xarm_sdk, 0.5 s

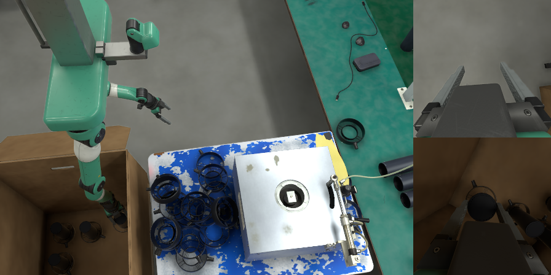R -27 -320 245, 9 -15 -98, -87 -49 -1, 61. L 238 200 378, 48 0 -88, 0 -100 0, 80. Base. Camera 384 -858 2257, 2 44 -90, 100 -5 0
right.set_servo_cartesian([-26.8, -320.2, 245.5, -179.6, -10.1, -60.9])
right.set_gripper_position(649)
left.set_servo_cartesian([237.7, 199.8, 378.0, -180.0, -28.6, 0.0])
left.set_gripper_position(850)
base.move(0.0, 0.0, 0.0)

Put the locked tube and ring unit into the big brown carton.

right.set_servo_cartesian([-35.8, -304.4, 236.9, -179.8, -5.9, -61.0])
right.set_gripper_position(543)
left.set_servo_cartesian([237.7, 199.6, 377.7, -180.0, -28.6, 0.0])
base.move(0.1, 0.0, 0.0)
